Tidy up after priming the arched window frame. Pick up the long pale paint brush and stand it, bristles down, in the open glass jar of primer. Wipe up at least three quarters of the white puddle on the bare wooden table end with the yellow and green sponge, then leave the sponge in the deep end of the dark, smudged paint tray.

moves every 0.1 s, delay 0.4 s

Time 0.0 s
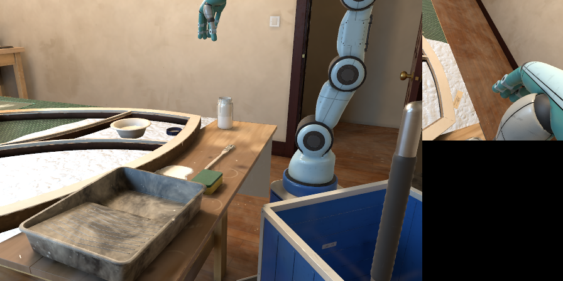C520 R498525601500600500466500594114t518487647i525624648m505625649r485625645l467623622e614488541

hold
Rm500498500
Ri497500500m500477498r500488501l500497501
Ri495500500m500448482r500451492l502474508
Ri494500499m502437454r502431465l507437495
Rm503456450r503443437l509429461
Ri498502499m502482466r503475446l506456446
Rl501489459
Rm500498492l500501485
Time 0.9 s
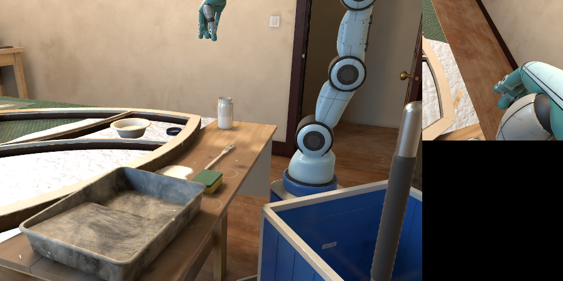C520 R498525601500600500466500594105t518487647i522624648m504596645r485604645l467614626e614488541

Ri499500500m500500494r500500498l501501494
R500504496500499500500t500503501i500496500l501501496
R500510489500497500500t500507501i500493500
R501520478500495500500t500510501i500491500
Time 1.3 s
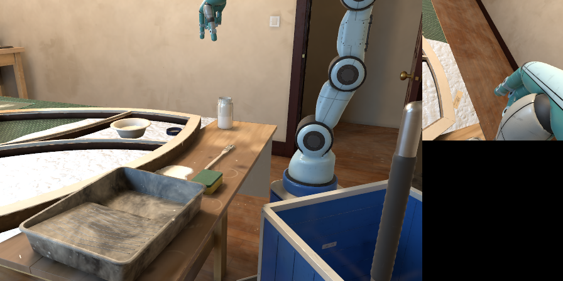C520 R498525601500600500466500594081t518487647i518621649m507552594r488548580l474545576e614488541

R501530467500492500500t500511500i500491500
R501538458500490500500t500510500i500490500
R501544452500488500500t500510500i500489498
R502546450499488500500t500510500i500489492
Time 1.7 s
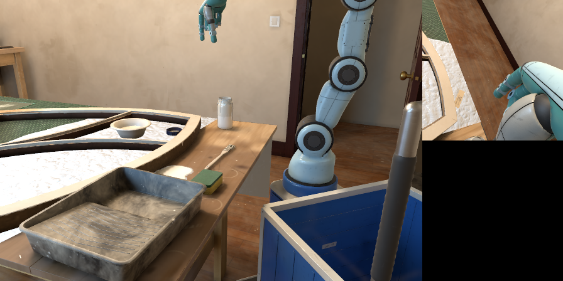C520 R498527599500600500464500593073t518493648i518614649m507552588r488548579l475546571e615489541

R502547449499488500500t500510495i500490486
R502547449499488500500t500510488i501491484
R501547449499487500500t500509484i501492489
R501546449499487500500t501507485i502491495
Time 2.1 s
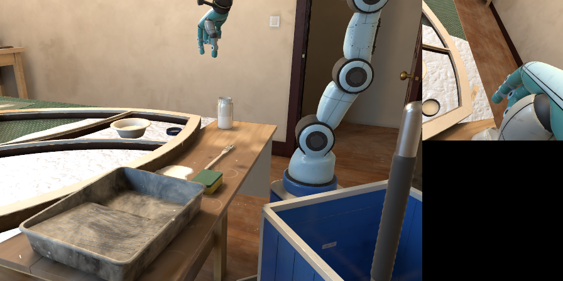C520 R498538587500600501455499589055t518504648i518602649m507552588r488548579l475547571e622490543

R501547449499487500500t501508491i501491499
R502547449499488500500t501509496i501494499
R501547448498488500500t501508500i500499500
R501547449498488500500t500501500i501496498m500500499r500500499l500500499
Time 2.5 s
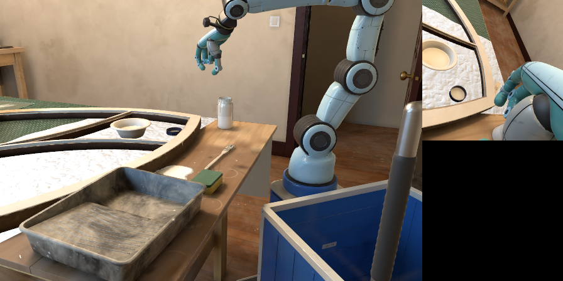C520 R498556567500600501441499581032t519520634i519587630m507552588r488548579l475547571e628493549

R501547449498487500500t499495500i500499500m501500500r500499500l501500500
R501549451499487500500t500497499m500500501r500499500l501500500
R501551452499487500500t501503500m500500501r500500501l500500501
R501554456499487500500t501505500
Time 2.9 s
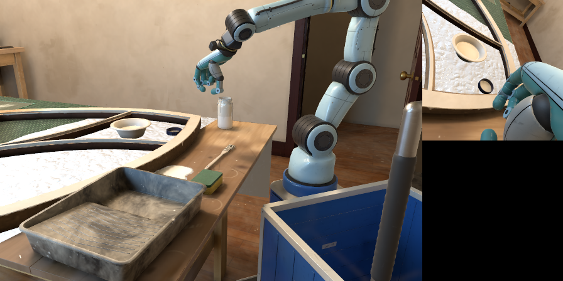C520 R498572549500600501430499571019t520529629i520580630m507552588r488548579l475547571e627494555

R501556460499487500500t500505500
R501557465499488500500t500504498i501495498m500500499r500500499l500500499
R501558470498488500500t500508497i501491497m500500496r500500496l501500497
R501551477498490500500t500499500i500501500m499500500r500500499l501500500
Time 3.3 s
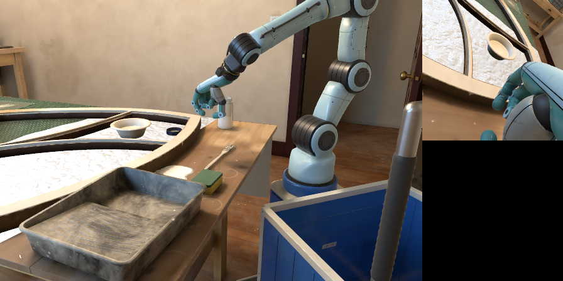C520 R499589533500600501420499560019t520528628i520579629m507552589r488547579l475546571e620494559

R501542484499492500500t500498502m500500502r500500501
R500527491499495500500t500497502l500500501
R500514495
hold
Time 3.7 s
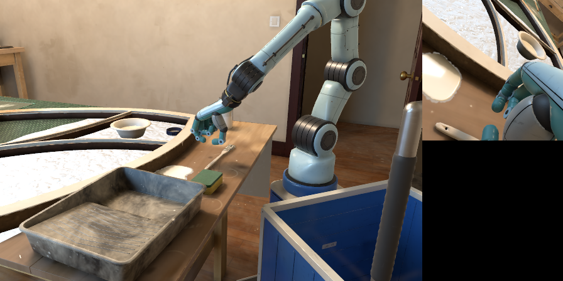C520 R499609521500600501412500547009t520535626i521573627m507552586r488548577l475547570e609494556

R500501500
hold
hold
hold
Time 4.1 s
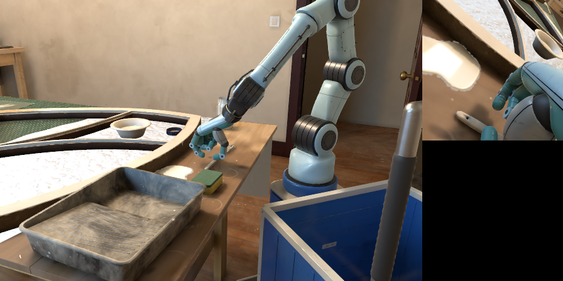C520 R499618517500600500409500542015t520532628i521579629m507552589r488548578l475547571e603495553

hold
R501502499
R502504498
R503506498
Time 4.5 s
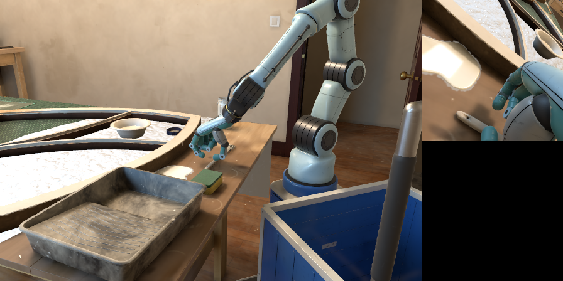C520 R499618517500600500409500542015t520532628i521579629m507552589r488548578l475547571e603495553

R503506498
R502506499
R500506499
R500507500
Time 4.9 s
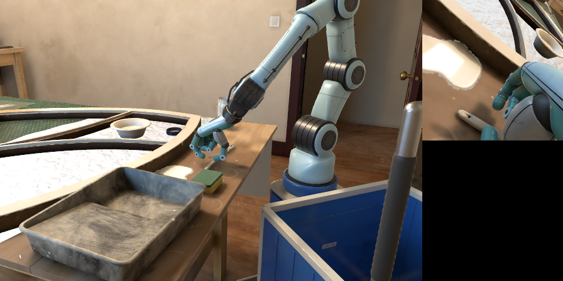C520 R499619517500600500409500542015t520532628i521579629m508552589r488548578l475547571e602495553

R500507500
R500507500
R500507500
R500507500
